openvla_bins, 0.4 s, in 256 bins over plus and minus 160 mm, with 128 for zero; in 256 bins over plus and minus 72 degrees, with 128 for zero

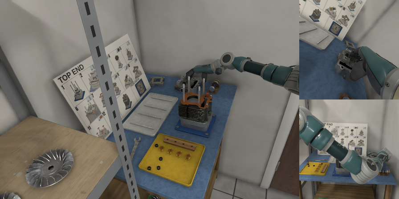R 240 -86 1141, -26 74 62, -83 -50 24, 54, tips 15 13 124, 21 81 125, 4 81 125, -13 82 122, -27 84 109. Base. Camera 1443, -10 -82 -57

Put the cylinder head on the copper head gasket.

129 131 131 128 128 128 142 128 128 128 128 128 128 128 128 128 128 128 128 128 128 128 128 128 128
